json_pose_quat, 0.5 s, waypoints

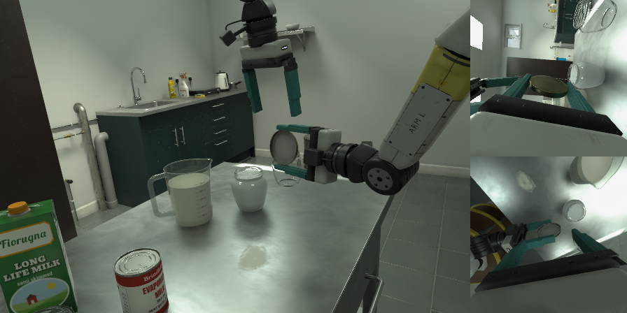R 454 -526 289, -15 -8 -98, 47 -88 0, 110. L 437 -538 192, 47 -88 0, 14 8 -99, 84. Camera 679 185 402, -16 -94 -28, -98 20 -8
{"right": {"position": [0.454, -0.526, 0.289], "rotation": [0.021, 0.967, 0.240, -0.085], "gripper": 0.110}, "left": {"position": [0.437, -0.538, 0.192], "rotation": [0.225, -0.117, 0.698, -0.670], "gripper": 0.084}}

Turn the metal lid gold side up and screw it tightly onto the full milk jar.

{"right": {"position": [0.441, -0.532, 0.281], "rotation": [0.005, 0.970, 0.241, -0.021]}, "left": {"rotation": [-0.144, -0.452, 0.541, -0.694], "gripper": 0.074}}
